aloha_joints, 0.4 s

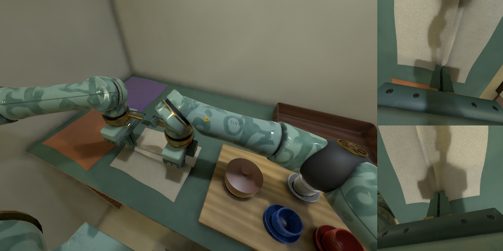R joints 89 -11 -84 86 -146 120 144, 396 136 37, -1 1 -100, 100 1 -1, 2. L joints 79 76 -73 131 115 -107 -1, 395 320 37, 1 0 -100, -100 -1 -1, 3. Torso joints 216. Base. Head 22 47. Camera 195 30 448, 63 25 -73, 37 -93 0
[1.380, 1.327, -1.273, 2.292, 1.999, -1.865, -0.015, 0.02, 1.550, -0.193, -1.475, 1.505, -2.543, 2.086, 2.518, 0.02, 0.216, 0.000, 0.000, 0.000, 0.383, 0.822]

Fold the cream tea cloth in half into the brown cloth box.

[1.523, 1.331, -1.226, 2.302, 2.233, -2.034, 0.079, 0.01, 1.665, -0.204, -1.414, 1.512, -2.477, 2.167, 2.492, 0.00, 0.216, 0.000, 0.000, 0.000, 0.383, 0.821]
